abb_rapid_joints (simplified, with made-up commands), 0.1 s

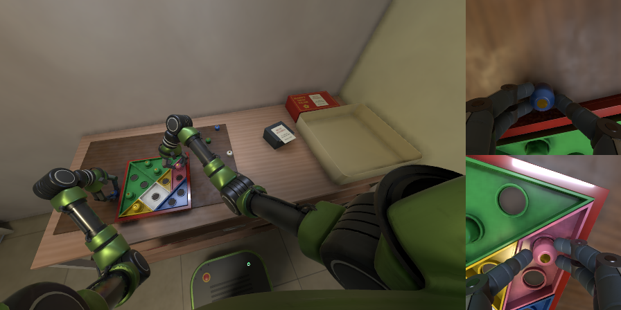R joints -28 39 72 40 -100 110, 589 127 52, 0 0 -100, 32 -95 0, 24, tips 0 -21 145, 12 20 147, -12 21 147. L joints 30 14 109 31 -95 138, 526 410 35, 0 0 -100, 92 -40 0, 23, tips 0 21 146, 12 -19 147, -12 -19 147. Torso joints 517. Base. Camera 106 -17 714, 58 -15 -80, -25 -97 0
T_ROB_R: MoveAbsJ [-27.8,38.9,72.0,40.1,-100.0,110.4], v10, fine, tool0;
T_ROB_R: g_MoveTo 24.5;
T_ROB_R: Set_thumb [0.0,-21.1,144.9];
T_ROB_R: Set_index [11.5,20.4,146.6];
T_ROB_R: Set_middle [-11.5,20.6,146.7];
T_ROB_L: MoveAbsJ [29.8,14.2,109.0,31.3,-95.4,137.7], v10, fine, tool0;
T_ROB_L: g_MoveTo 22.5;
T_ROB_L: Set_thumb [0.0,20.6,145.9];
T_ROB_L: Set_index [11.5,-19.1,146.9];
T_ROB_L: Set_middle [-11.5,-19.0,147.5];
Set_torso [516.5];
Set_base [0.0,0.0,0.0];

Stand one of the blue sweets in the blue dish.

T_ROB_R: MoveAbsJ [-27.8,39.0,72.9,40.1,-100.5,111.5], v40, fine, tool0;
T_ROB_R: g_MoveTo 30.5;
T_ROB_R: Set_thumb [0.0,-23.4,145.3];
T_ROB_R: Set_index [11.5,23.5,146.8];
T_ROB_R: Set_middle [-11.5,23.7,146.8];
T_ROB_L: MoveAbsJ [29.9,14.7,109.4,31.7,-96.4,137.7], v20, fine, tool0;
T_ROB_L: g_MoveTo 6.9;
T_ROB_L: Set_thumb [0.0,18.2,145.1];
T_ROB_L: Set_index [11.5,-16.7,146.2];
T_ROB_L: Set_middle [-11.5,-16.0,146.0];
